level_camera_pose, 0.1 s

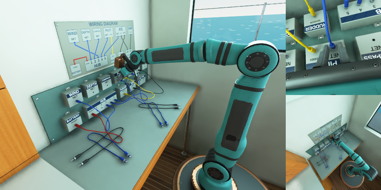R -166 339 948, -61 70 36, -50 0 -86, 24. Camera 531, -2 44 90, 100 4 0
R458585487439570536450500414024

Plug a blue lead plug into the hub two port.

R463580485438570536449500414024
